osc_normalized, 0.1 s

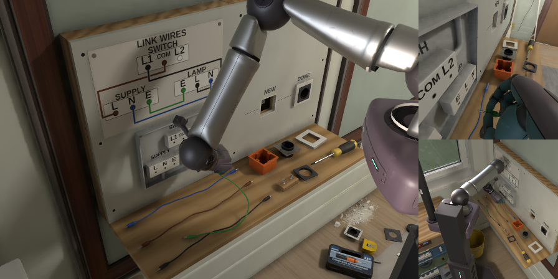R 508 -169 118, 36 -36 -86, -70 -71 0, 0, tips 16 36 106, 19 56 107, 6 45 62, -10 43 56, -22 42 51. Base. Camera 381 665 802, 11 -81 -57, -99 -14 0

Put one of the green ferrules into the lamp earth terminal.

[-0.001, 0.005, 0.002, 0.000, 0.000, 0.000, 1.00, 0.000, 0.000, 0.000, 0.000, 0.000, 0.000, 0.000, 0.000, 0.000, 0.000, 0.000, 0.000, 0.000, 0.000, 0.000, 0.000, 0.000, 0.000]
